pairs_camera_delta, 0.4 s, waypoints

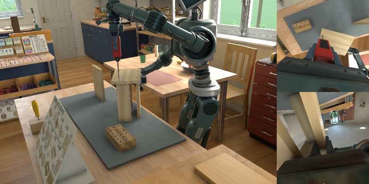R -3 -46 1606, -1 37 -93, 100 -4 -3, 18. L -121 -243 1371, 2 93 36, 1 -36 93, 42. Base. Camera 737, -5 -93 -37

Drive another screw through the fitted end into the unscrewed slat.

R: position x=-1 y=+1 z=+1 rotation rx=+0.3 ry=+0.2 rz=-0.3 grip=-18 | L: position x=-1 y=+24 z=+5 rotation rx=-2.6 ry=+0.7 rz=-0.1 grip=-10 | base forward=+0 left=+0 turn_left=+0.0
